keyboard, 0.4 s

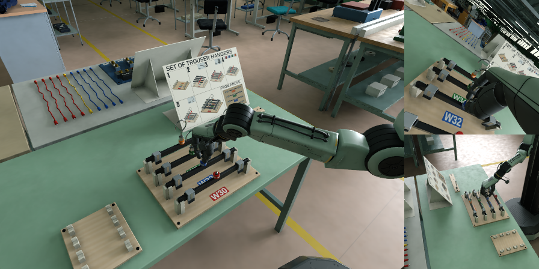R 16 589 601, -1 100 2, -50 -2 86, 6, tips 20 44 149, 27 70 149, 5 69 150, -16 65 145. Base. Camera 709, 1 63 77, 100 -2 0

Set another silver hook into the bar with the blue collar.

> f4 e3 x6
